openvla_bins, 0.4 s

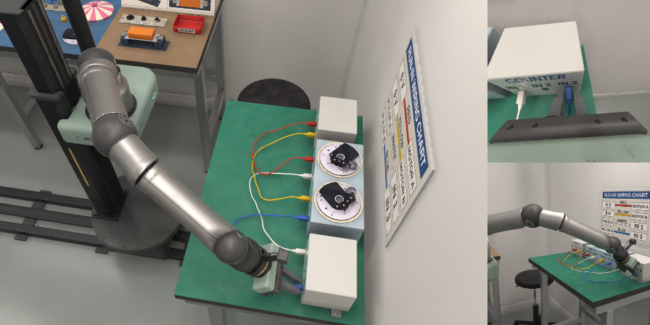R 127 303 1021, 69 53 49, -17 78 -60, 17. Camera 1042, 0 -61 -79

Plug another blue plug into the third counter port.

128 128 128 128 128 127 62
